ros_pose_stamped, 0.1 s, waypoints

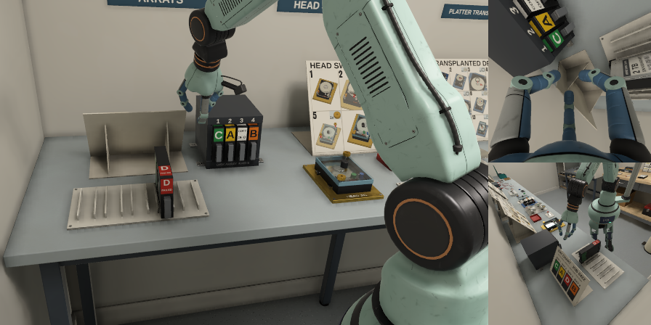R 493 -406 192, 24 -35 -91, 51 84 -19, 36, tips 0 -25 147, 22 13 147, -25 13 147. Camera 111 519 560, 24 -86 -45, -95 -30 7
pose: {position: {x: 0.4929, y: -0.4057, z: 0.1924}, orientation: {x: 0.245, y: 0.945, z: -0.143, w: 0.163}}
gripper: {position: 0.0357}
thumb: {thumb_x: 0.0000, thumb_y: -0.0250, thumb_z: 0.1467}
index: {index_x: 0.0216, index_y: 0.0126, index_z: 0.1470}
middle: {middle_x: -0.0245, middle_y: 0.0128, middle_z: 0.1473}

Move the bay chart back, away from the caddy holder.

pose: {position: {x: 0.5255, y: -0.3955, z: 0.2028}, orientation: {x: 0.135, y: 0.967, z: -0.159, w: 0.144}}
gripper: {position: 0.0350}
index: {index_x: 0.0217, index_y: 0.0127, index_z: 0.1469}
middle: {middle_x: -0.0226, middle_y: 0.0123, middle_z: 0.1470}
